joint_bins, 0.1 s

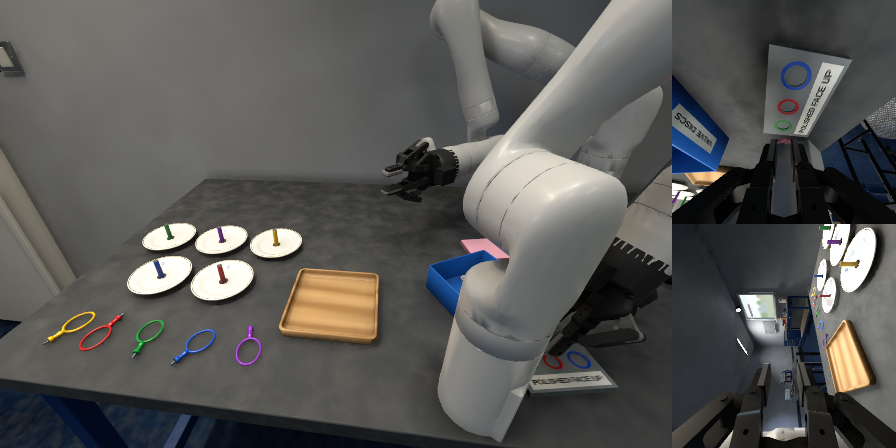R joints 30 66 -10 138 41 -102 112, 341 128 173, 26 97 0, 0 0 -100, 30. L joints 122 30 4 140 1 37 -175, 12 219 66, 26 38 -89, -83 56 0, 15. Camera 21 623 418, 60 -62 -51, -73 -69 -2

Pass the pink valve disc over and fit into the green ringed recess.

128 128 128 128 128 128 128 89 128 129 128 129 128 126 128 29
